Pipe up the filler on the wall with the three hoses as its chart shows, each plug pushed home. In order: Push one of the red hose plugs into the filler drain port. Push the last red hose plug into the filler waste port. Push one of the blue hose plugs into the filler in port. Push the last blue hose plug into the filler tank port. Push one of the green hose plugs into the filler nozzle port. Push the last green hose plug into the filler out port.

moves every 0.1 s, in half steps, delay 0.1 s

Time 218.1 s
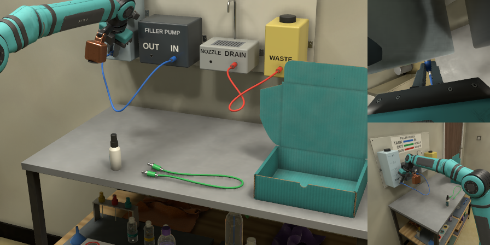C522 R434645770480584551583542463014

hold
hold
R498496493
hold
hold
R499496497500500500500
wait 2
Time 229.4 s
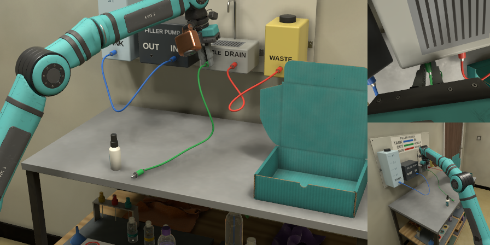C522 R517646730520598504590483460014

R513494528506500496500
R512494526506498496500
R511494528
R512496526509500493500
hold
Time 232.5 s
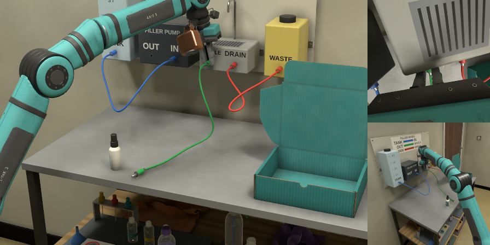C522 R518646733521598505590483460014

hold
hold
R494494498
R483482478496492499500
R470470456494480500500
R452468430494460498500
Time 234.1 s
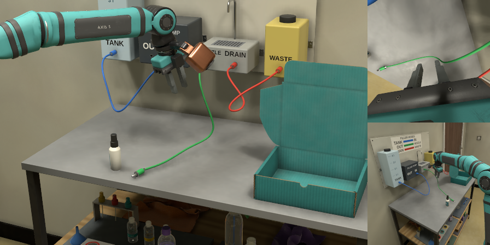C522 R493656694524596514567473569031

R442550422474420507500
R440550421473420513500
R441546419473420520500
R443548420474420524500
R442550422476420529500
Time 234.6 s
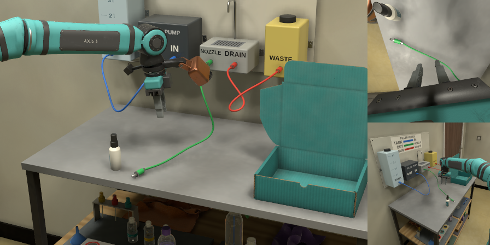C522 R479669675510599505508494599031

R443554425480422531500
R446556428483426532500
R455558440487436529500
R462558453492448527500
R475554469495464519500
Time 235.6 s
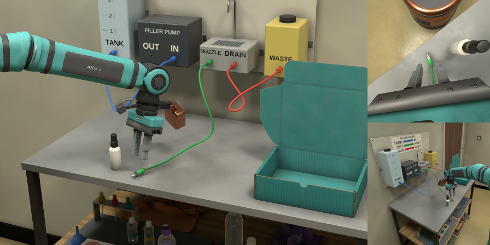C522 R464692653481596482432500573031

hold
R499514502499496502500
R499532504496492505500
R499544504493490508500
R497542501493490508500
R498536499496492505500
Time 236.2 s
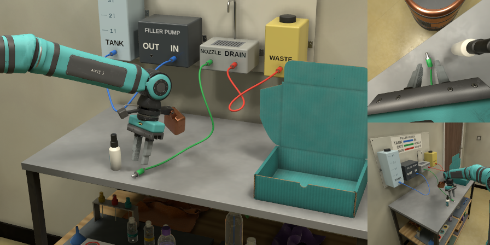C522 R464698654479595479429500570031

R496532499499494502500
R496524499
R496518499
R498510499
hold
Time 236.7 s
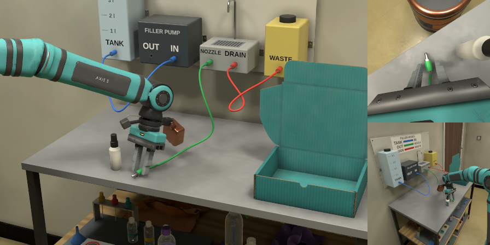C522 R464705654477594476426499567031

hold
R497498501500500500469
hold
hold
hold
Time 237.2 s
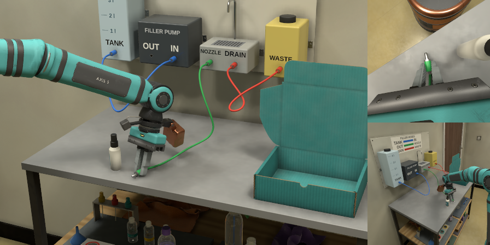C522 R464706654477594476426500567015

R498488499
R500466500
R500450500
R497444501
R497456501
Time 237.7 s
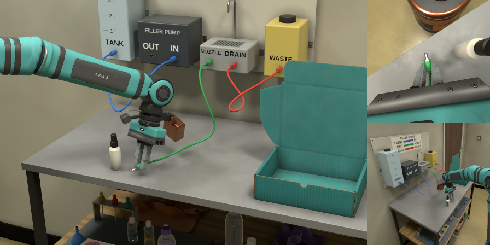C522 R464700654477594476426499567014

R497474501
hold
hold
R498498499
R498494499
R499474504500508494500
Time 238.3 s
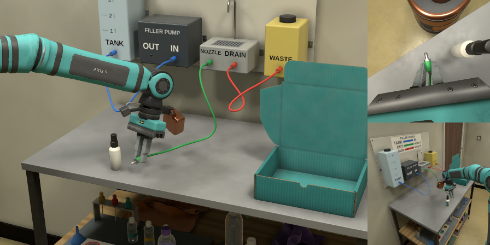C522 R464696654477594476426499567014

R496448509502518488500
R496418522505532481500
R493400534510540474500
R493394547514546469500
R493394553519548467500
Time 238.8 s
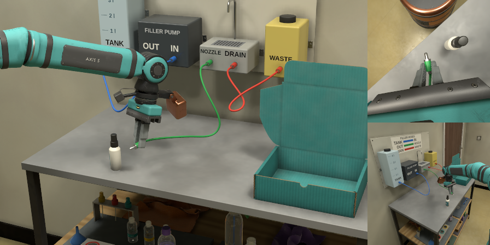C522 R464682658484597483440505580014

R494396555523548468500
R493396557525550469500
R490398560528552472500
R489402562529554475500
R486406563529556479500
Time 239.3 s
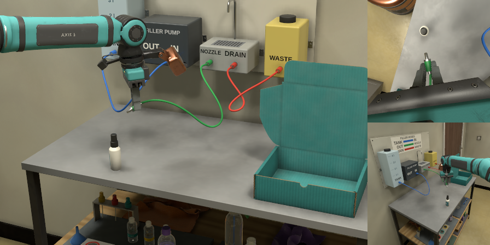C522 R462658671507600503479499598014

R485410563532560484500
R482416564531564493500
R478424562530566499500
R478436564528568506500
R476446563525570512500
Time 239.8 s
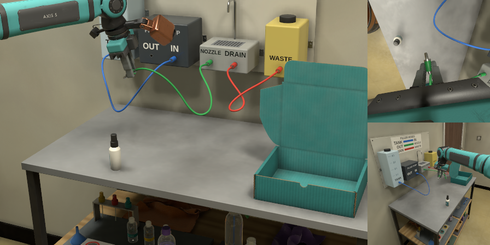C522 R458635688524595520533473590014

R475460565524572516500
R479474567525574518500
R484492571524574520500
R493508574524574522500
R500526577522572521500
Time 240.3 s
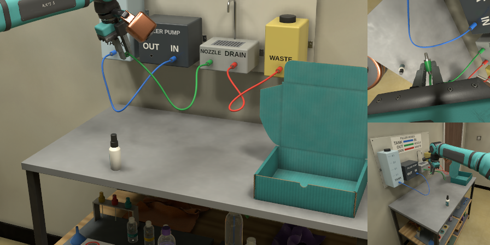C522 R454629703525594524578466553014

R505538577522568521500
R510550579520566521500
R517554584520564521500
R523554590518560520500
R526544594517554517500
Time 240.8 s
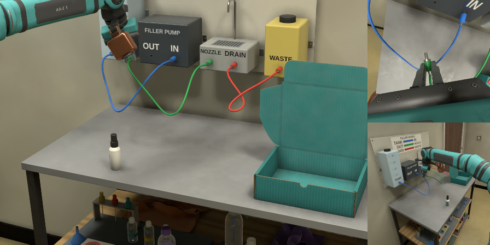C522 R455639723523594526597478495014

R528530590514542514500
R528516584512532509500
R526504566507520505500
R520496548506512502500
R511494528
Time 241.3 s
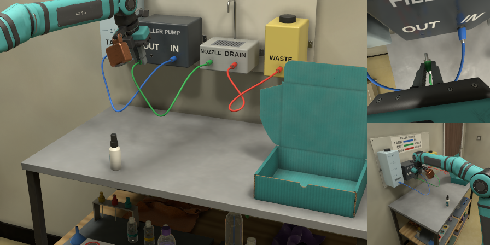C522 R462646744522593528592490461014

R503494510
hold
hold
hold
hold
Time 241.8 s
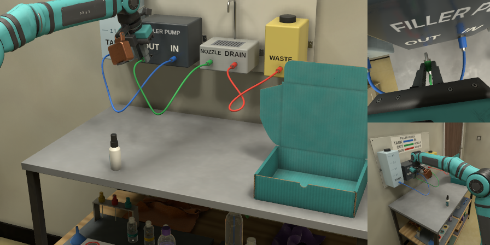C522 R464646747522593529591491459014

R499498497
hold
R499498497
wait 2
R502496507503500499500
R505496515505500498500
R506498517
R507498516
R505496515
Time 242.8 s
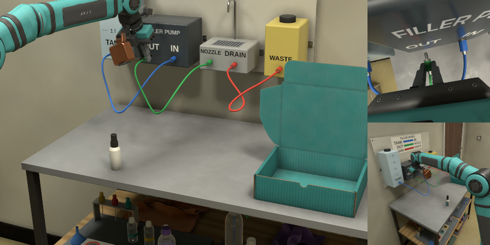C522 R465646749523592531591491459014

R505496515
R505496515
R506498513
R503498508
R502498505503500499500
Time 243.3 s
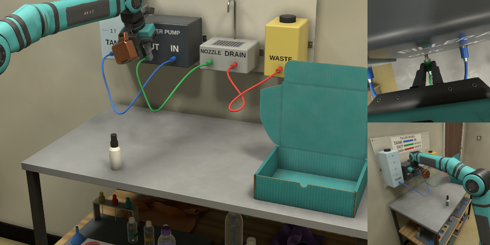C522 R466645753523592531591491459014

hold
hold
R506498513
R509498521503500499500
R510498525505500498500
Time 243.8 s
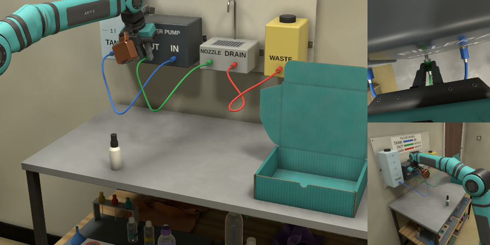C522 R467645753523592531591491459014

R510498523
R512500526
R512500526508500495500
hold
hold
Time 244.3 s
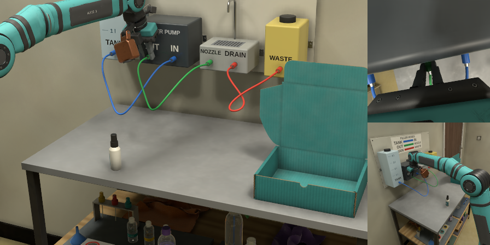C522 R468645755522592531591492459014

hold
R505498510505500498500
R501498503503500499500
R498498495501502498500
R497498492500502500500
R495498492
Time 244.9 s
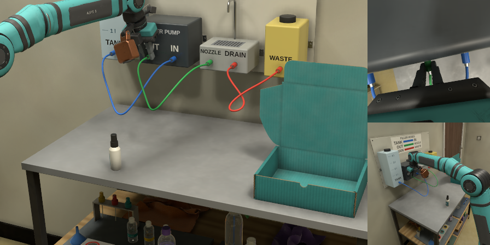C522 R468646755523592531591491459014

hold
R497498492497500501500
hold
hold
hold
R499496497500500500500
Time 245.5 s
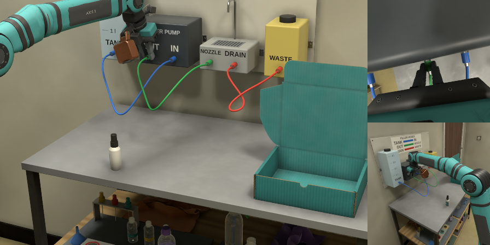C522 R467646755523592532591491459014

hold
hold
hold
R499498497
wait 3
R499498497500500500517
hold
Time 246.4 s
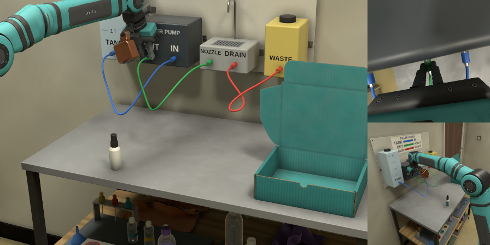C522 R467646755523592532591491459014

hold
hold
R496492494
R486476475497500501500
R475454454
R467434436
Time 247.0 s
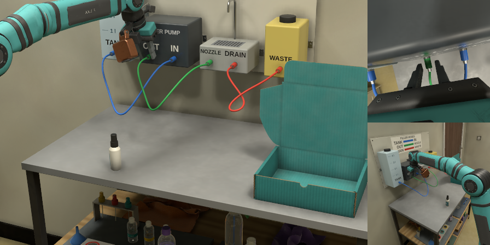C522 R466643753523592531591491459031

R463422430500500500535
R463418428
R464420431
R466422433
R468430438
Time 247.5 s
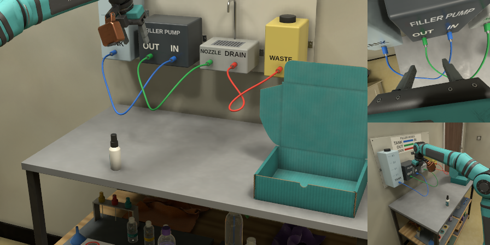C522 R457624735523592531591491459066

R475442448
R483458461
R491478479
hold
hold
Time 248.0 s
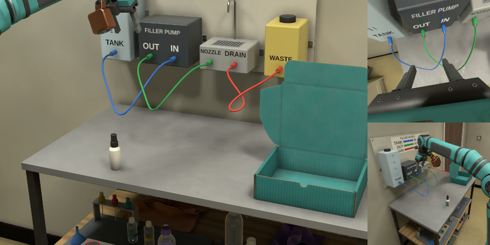C522 R454615727523592531591491459066

hold
hold
hold
hold
hold
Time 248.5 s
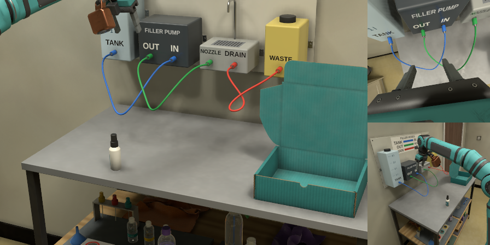C522 R454615727523593531591491459066

hold
hold
hold
hold
hold
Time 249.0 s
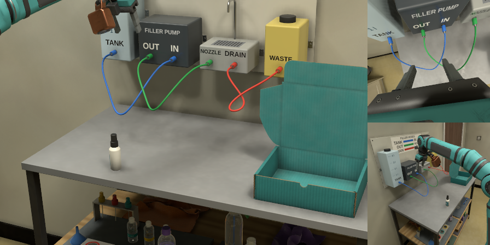C522 R454615727523593531591491459066

done
